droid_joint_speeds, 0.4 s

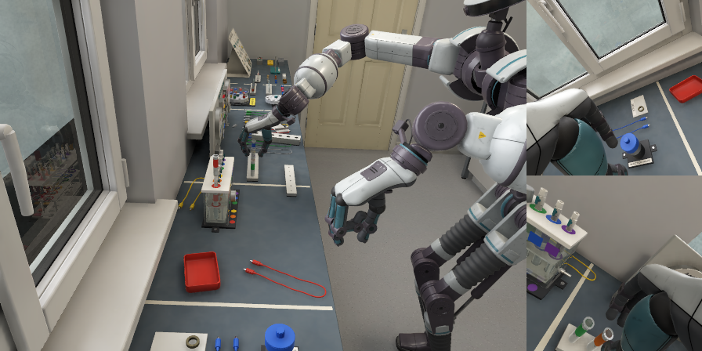R joints 115 42 -111 103 39 -58 81, 805 -146 103, 10 -6 -99, 99 3 10, 31, tips 21 32 153, 33 83 154, 9 84 154. L joints 107 105 -77 120 70 -65 42, 525 626 308, 0 1 -100, -93 -38 0, 15, tips 22 -34 153, 23 -83 155, 9 -54 93. Torso joints 472. Base. Camera 643 1279 777, 8 -88 -48, -99 -11 4

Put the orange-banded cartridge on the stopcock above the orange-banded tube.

[-0.08, -0.03, -0.03, -0.05, -0.09, 0.05, 0.06, 0.74, 0.000, 0.000, 0.000, 0.000, 0.000, 0.000, 0.000, 0.000, 0.000, 0.00, 0.00, -0.01, 0.00, 0.00, 0.01, 0.00, 0.88, 0.000, 0.000, 0.000, 0.000, 0.000, 0.000, 0.000, 0.000, 0.000, 0.003, 0.000, 0.000, 0.000]
